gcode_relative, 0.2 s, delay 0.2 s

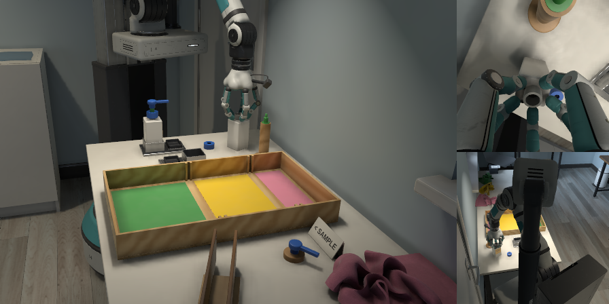R 585 -5 116, 0 0 -100, -65 -76 0, 38, tips 0 -27 146, 26 -9 146, 16 22 147, -16 22 146, -26 -8 146. Base. Camera 1546 -939 543, -68 63 -39, 67 74 3

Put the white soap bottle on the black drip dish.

G91 G1 X0.0 Y0.0 Z0.0 A0.0 B0.0 C0.0 S23.0
M100 (thumb) 0.0 4.9 -0.1
M100 (index) -3.7 1.6 -0.1
M100 (middle) -2.7 -3.6 -0.2
M100 (ring) 2.7 -3.5 0.0
M100 (little) 3.2 1.3 -0.1
